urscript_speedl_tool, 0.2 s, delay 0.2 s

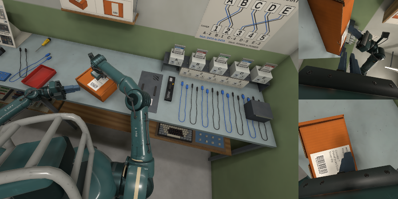R -244 694 577, -17 92 36, 59 -19 78, 0. L -359 671 459, 94 10 33, 7 -99 9, 10. Base. Camera 779, 7 86 51, 100 -8 0

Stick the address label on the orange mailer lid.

speedl(in_tool([-0.006, -0.075, 0.012, 0.00, 0.00, 0.00]), a=5) # right
rq_move(252) # right
speedl(in_tool([-0.001, 0.025, -0.030, 0.00, 0.00, 0.00]), a=5) # left
rq_move(231) # left
set_base([0.000, 0.000, 0.00])
